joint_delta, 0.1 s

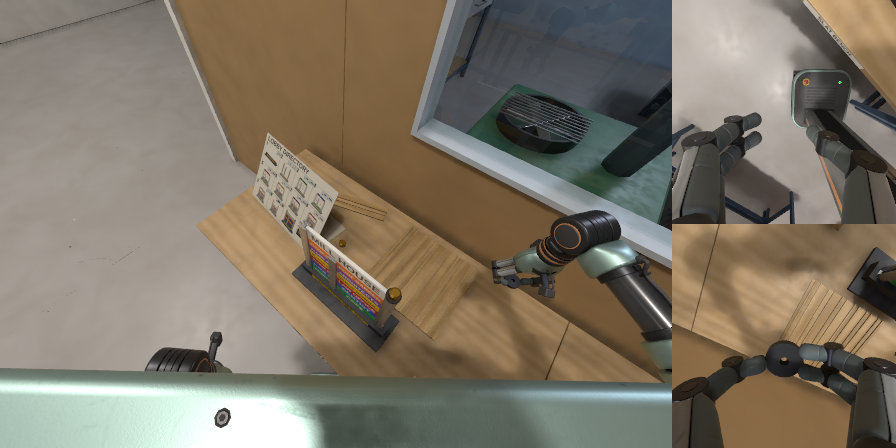R joints -9 53 109 52 -92 -65, 381 -435 306, 0 0 -100, 18 98 0, 30, tips 0 -26 129, 12 22 130, -12 21 130. L joints -52 4 139 1 -87 91, 152 251 241, 0 3 -100, -4 -100 -3, 49, tips 0 34 146, 12 -32 146, -12 -32 146. Torso joints 923. Base. Camera 122 0 943, 55 1 -83, 2 -100 0

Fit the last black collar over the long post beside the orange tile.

R555487522505429361485t500503499i500498499m500498499 L500501500501500500501t500500500i500500500m500500500 B500500500
